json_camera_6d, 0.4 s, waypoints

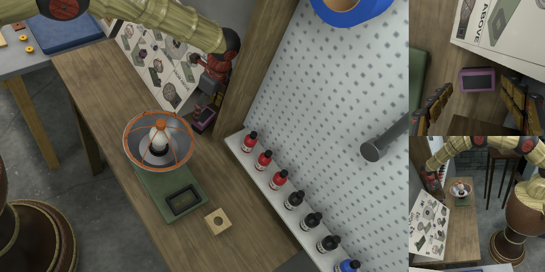R 6 -88 1115, -16 52 84, 61 -62 50, 88. Base. Camera 1896, 15 -51 -85
{"arm": {"position": [0.006, -0.088, 1.115], "rotation": [-0.776, -0.592, 0.218, 0.611, -0.617, 0.496], "gripper": 0.088}, "base": [0.000, 0.000, 0.000]}

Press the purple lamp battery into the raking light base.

{"arm": {"position": [0.001, -0.067, 1.148], "rotation": [-0.776, -0.593, 0.217, 0.611, -0.620, 0.492], "gripper": 0.088}, "base": [0.000, 0.000, 0.000]}
